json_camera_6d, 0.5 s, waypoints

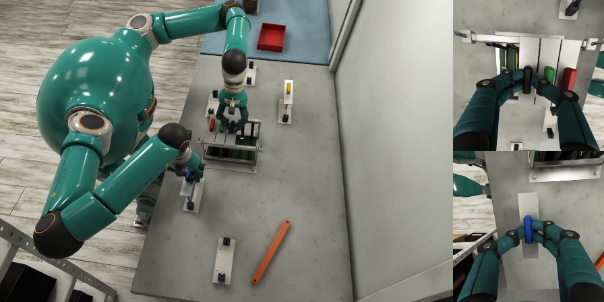R -114 67 907, 3 41 91, 99 11 -8, 7, tips 0 -12 145, 12 12 146, -12 12 146. L 18 -85 1017, -2 71 71, -99 -11 8, 6, tips 0 10 144, 12 -13 146, -12 -13 146. Base. Camera 921, 0 -56 -83
{"right": {"position": [-0.114, 0.067, 0.907], "rotation": [0.137, -0.905, 0.403, 0.990, 0.114, -0.081], "gripper": 0.007, "thumb": [0.000, -0.012, 0.145], "index": [0.012, 0.012, 0.146], "middle": [-0.012, 0.012, 0.146]}, "left": {"position": [0.018, -0.085, 1.017], "rotation": [-0.130, 0.701, -0.701, -0.991, -0.105, 0.078], "gripper": 0.006, "thumb": [0.000, 0.010, 0.144], "index": [0.012, -0.013, 0.146], "middle": [-0.012, -0.013, 0.146]}, "base": [0.000, 0.000, 0.000]}

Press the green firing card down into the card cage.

{"right": {"position": [-0.114, 0.068, 0.906], "rotation": [0.137, -0.905, 0.403, 0.990, 0.116, -0.078], "gripper": 0.000, "thumb": [0.000, 0.019, 0.126], "index": [0.012, -0.012, 0.134], "middle": [-0.012, -0.012, 0.134]}, "left": {"position": [0.018, -0.084, 1.019], "rotation": [-0.129, 0.706, -0.696, -0.991, -0.110, 0.072], "gripper": 0.000, "thumb": [0.000, -0.020, 0.125], "index": [0.012, 0.012, 0.134], "middle": [-0.012, 0.011, 0.133]}, "base": [0.000, 0.000, 0.000]}
